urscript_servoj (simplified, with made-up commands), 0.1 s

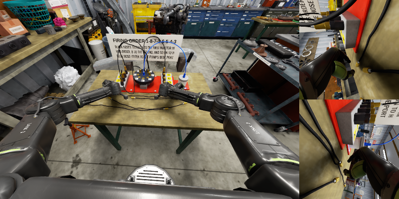R joints 70 14 -93 65 17 -94 47, 615 -205 39, -4 -77 -64, 100 -7 2, 14, tips 15 26 124, 15 68 125, 6 44 74, -10 40 66, -22 39 60. L joints 65 37 -85 76 11 -79 38, 620 368 39, 2 77 -64, -100 1 -3, 15, tips 15 -26 124, 15 -68 125, 6 -44 74, -10 -41 66, -21 -39 59. Torso joints 455. Base. Head 3 49. Camera 102 6 570, 65 4 -76, 6 -100 0
right: servoj([1.2209, 0.2393, -1.6225, 1.1395, 0.3007, -1.6345, 0.8289])
right: rq_move(216)
right: set_thumb([0.015, 0.026, 0.124])
right: set_index([0.015, 0.068, 0.125])
right: set_middle([0.006, 0.044, 0.074])
right: set_ring([-0.010, 0.040, 0.066])
right: set_little([-0.022, 0.039, 0.060])
left: servoj([1.1362, 0.6529, -1.4810, 1.3329, 0.1902, -1.3701, 0.6646])
left: rq_move(216)
left: set_thumb([0.015, -0.026, 0.124])
left: set_index([0.015, -0.068, 0.125])
left: set_middle([0.006, -0.044, 0.074])
left: set_ring([-0.010, -0.041, 0.066])
left: set_little([-0.021, -0.039, 0.059])
set_torso([0.455])
set_base([0.000, 0.000, 0.0000])
set_head([0.0559, 0.8608])

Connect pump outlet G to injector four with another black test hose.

right: servoj([1.2175, 0.2374, -1.6231, 1.1334, 0.2985, -1.6298, 0.8301])
right: set_ring([-0.010, 0.041, 0.066])
right: set_little([-0.021, 0.039, 0.059])
left: set_ring([-0.010, -0.041, 0.065])
set_base([0.000, 0.000, -0.0002])
set_head([0.0530, 0.8608])
